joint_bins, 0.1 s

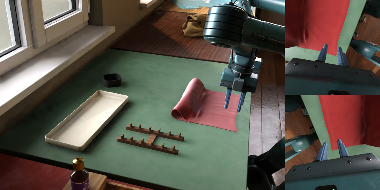R joints 95 29 -108 135 79 -77 17, 280 -78 842, 6 0 -100, 100 0 6, 31. L joints 106 24 -117 133 83 -66 17, 289 71 841, 7 0 -100, -100 2 -7, 30. Torso joints 330. Base. Camera 279 1093 1380, 27 -85 -46, -95 -32 2

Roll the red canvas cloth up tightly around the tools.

128 128 128 128 128 128 128 71 128 128 128 128 128 128 128 70 128 128 128 128
